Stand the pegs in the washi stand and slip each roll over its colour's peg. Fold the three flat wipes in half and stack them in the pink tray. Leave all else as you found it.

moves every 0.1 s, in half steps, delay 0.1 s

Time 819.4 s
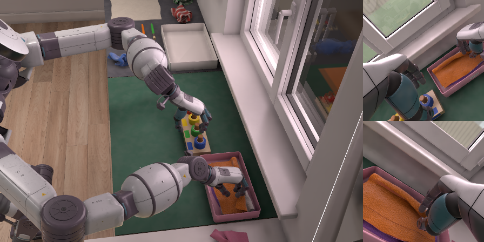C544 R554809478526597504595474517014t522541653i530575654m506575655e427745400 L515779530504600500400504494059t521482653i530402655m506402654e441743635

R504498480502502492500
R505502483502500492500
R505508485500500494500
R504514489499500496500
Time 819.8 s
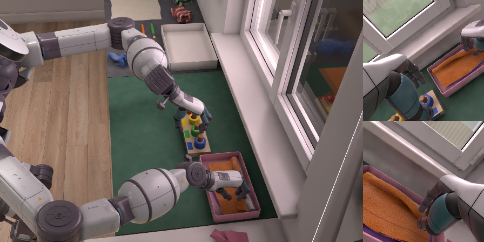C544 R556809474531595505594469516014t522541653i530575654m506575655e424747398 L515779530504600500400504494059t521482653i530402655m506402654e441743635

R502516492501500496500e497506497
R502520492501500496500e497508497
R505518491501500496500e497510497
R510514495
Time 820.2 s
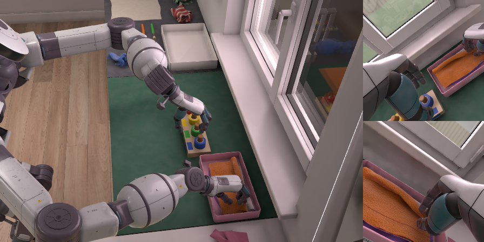C544 R556813472533594506593466516014t522541653i530575654m506575655e424749397 L515779530504600500400504494059t521482653i530402655m506402654e441743635

R516508496501502498500
R519502500 L500500500
R519500500
R521498500
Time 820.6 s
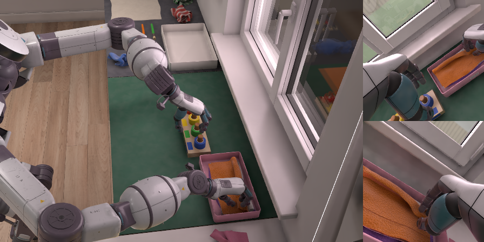C544 R560814472534594506593466515014t522541653i530575654m506575655e425750399 L515779530504600500400504494059t521482653i530402655m506402654e441743635

R520498502
R518494501
R519494500
R519492500
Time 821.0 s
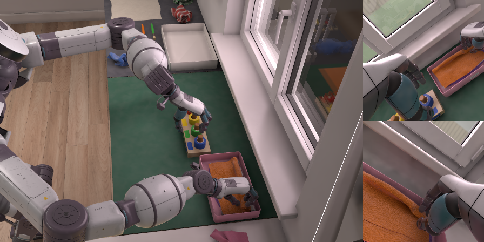C544 R564813472534594506593466515014t522541653i530575654m506575655e428750402 L515779530504600500400504494059t521482653i530402655m506402654e441743635

R516490501
R510486501499500502500
R502482499499500504500e503478503
R499478498499500504500
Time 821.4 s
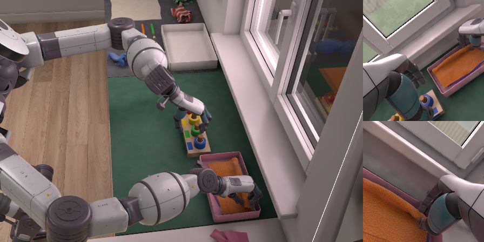C544 R567810472532594506593467515014t522541653i530575654m506575655e429747404 L515779530504600500400504494059t521482653i530402655m506402654e441743635

R496478499499500504500
R496480499498500506500
R498480499
R498480499501500504500
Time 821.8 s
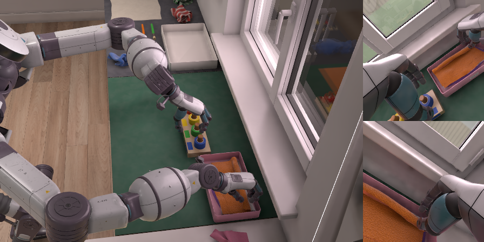C544 R566805472530595505594470516014t522541653i530575654m506575655e430744404 L515779530504600500400504494059t521482653i530402655m506402654e441743635

R496484499500500506500
R498488499
hold
hold
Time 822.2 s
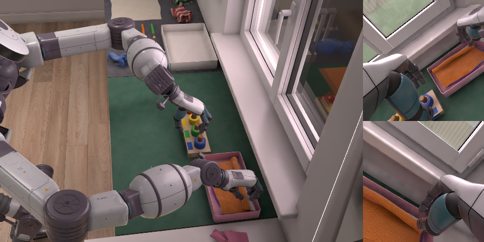C544 R565803472527596505595472516014t522541653i530575654m506575655e430742404 L515779530504600500400504494059t521482653i530402655m506402654e441743635

R494504500499500502500t500498500i500502500m500502500
R488508498498500506500t500495500i500505500m500505500
R482510497498500508500t500492500i500509500m500508500
R482508497500500508500t500490500i500510500m500510500e497488497
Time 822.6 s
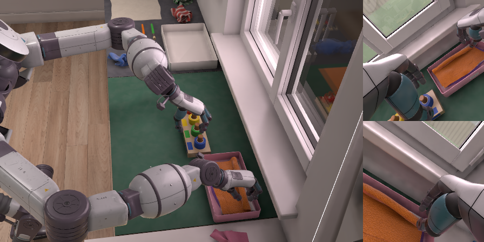C544 R563805471524597504596476516023t521536653i530580654m506580655e429742403 L515779530504600500400504494059t521482653i530402655m506402654e441743635

R480510498500500508500t500491500i500508500m500508500
R480510498498500508500m500505500
R480510498497500510500
R484508499500500508500
